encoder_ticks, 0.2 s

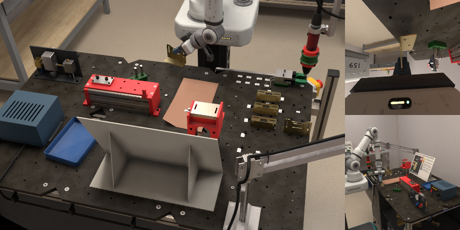R joints -18 36 143 -55 53 -2, 307 -71 92, -22 -76 -62, 96 -27 -1, 2. Torso joints 576. Camera 1741 379 1125, -69 -24 -68, -27 96 -6
1841,2455,3673,1424,2648,2025,2,576

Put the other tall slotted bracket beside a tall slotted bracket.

1840,2450,3673,1426,2652,2020,0,576
